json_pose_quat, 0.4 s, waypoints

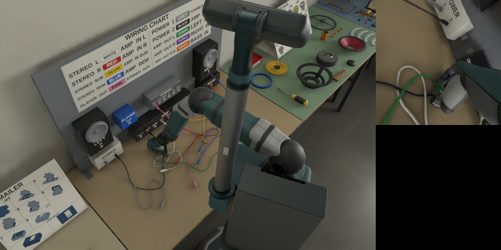R 235 570 -2, 21 -11 -97, -1 99 -12, 2, tips 17 34 106, 19 58 107, 6 44 72. Base. Camera -579 94 1326, 60 23 -77, 36 -93 0
{"arm": {"position": [0.235, 0.570, -0.002], "rotation": [0.103, -0.012, 0.993, -0.057], "gripper": 0.002, "thumb": [0.017, 0.034, 0.106], "index": [0.019, 0.058, 0.107], "middle": [0.006, 0.044, 0.072]}, "base": [0.000, 0.000, 0.000]}

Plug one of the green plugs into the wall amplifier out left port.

{"arm": {"position": [0.237, 0.572, -0.001], "rotation": [0.174, -0.098, 0.979, -0.030], "gripper": 0.000, "thumb": [0.017, 0.036, 0.105], "index": [0.018, 0.056, 0.107], "middle": [0.006, 0.044, 0.069]}}
